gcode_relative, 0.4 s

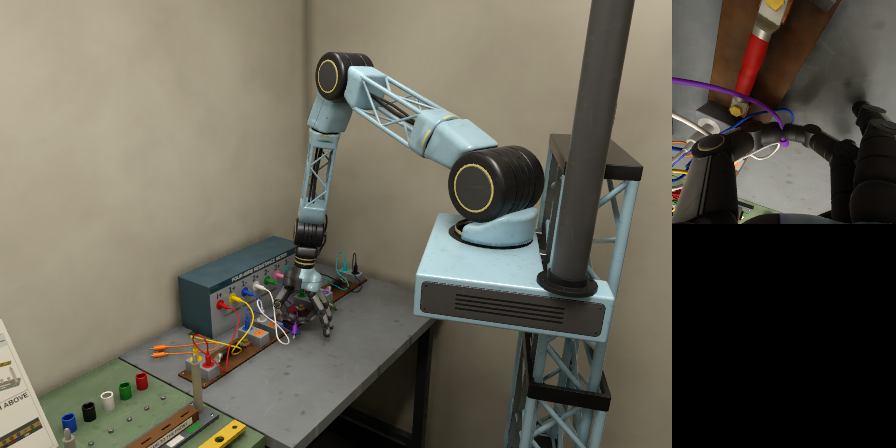R 582 -297 38, 9 15 -98, -99 -13 -11, 0, tips 0 -13 158, 30 97 175, 0 7 161, -30 97 175. Base. Camera 78 1042 832, 26 -91 -32, -96 -28 1

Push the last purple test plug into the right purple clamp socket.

G91 G1 X-19.9 Y2.9 Z2.8 A-0.9 B2.4 C4.5 S0.0
M100 (thumb) 0.0 1.2 -0.3
M100 (index) 0.0 -1.1 -0.1
M100 (middle) 0.0 -1.9 -1.8
M100 (ring) 0.0 -1.0 0.3
